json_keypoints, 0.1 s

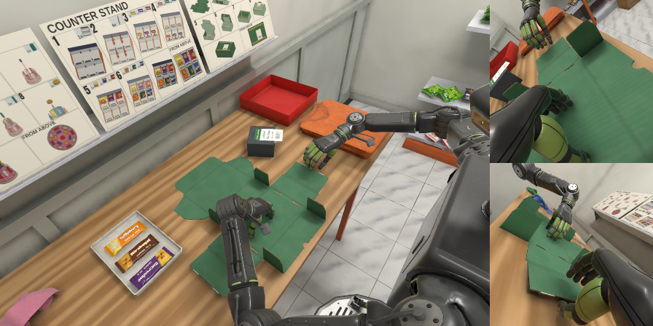R 467 -272 40, 18 46 -87, 30 82 50, 40, tips 15 19 124, 21 74 126, 4 74 126, -12 75 122, -28 77 109. L 485 51 17, 1 -1 -100, 1 100 -1, 79, tips 15 1 125, 21 -94 125, 4 -94 125, -13 -94 122, -28 -96 106. Base. Camera 155 459 816, 49 -53 -70, -77 -64 -6
{"right": {"points": [446.2, -327.1, 144.6, 458.4, -296.1, 25.5, 476.4, -247.1, 55.2], "thumb": [15.3, 19.2, 124.5], "index": [21.0, 74.2, 125.6], "middle": [4.0, 74.4, 125.6], "ring": [-12.4, 75.0, 121.8], "little": [-27.7, 77.1, 109.1]}, "left": {"points": [483.8, 52.1, 136.8, 485.5, 100.5, 16.3, 484.4, 1.1, 17.4], "thumb": [14.8, 0.6, 124.6], "index": [20.8, -94.0, 125.5], "middle": [3.9, -93.6, 125.3], "ring": [-12.5, -94.4, 121.7], "little": [-27.7, -95.5, 106.3]}, "base": [0.0, 0.0, 0.000]}

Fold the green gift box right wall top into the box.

{"right": {"points": [446.9, -315.4, 131.6, 458.7, -284.1, 12.4, 475.8, -234.7, 42.3], "thumb": [15.1, 19.7, 124.5], "index": [21.0, 74.3, 125.7], "middle": [4.0, 75.2, 125.1], "ring": [-12.5, 75.2, 121.7], "little": [-27.5, 76.5, 109.3]}, "left": {"points": [484.5, 51.1, 122.3, 484.2, 102.2, 2.6, 483.6, 1.7, 2.0], "thumb": [15.0, -2.6, 124.9], "index": [20.8, -93.9, 125.5], "middle": [0.9, -104.6, 126.3], "ring": [-12.5, -94.6, 121.7], "little": [-27.6, -95.6, 106.3]}}
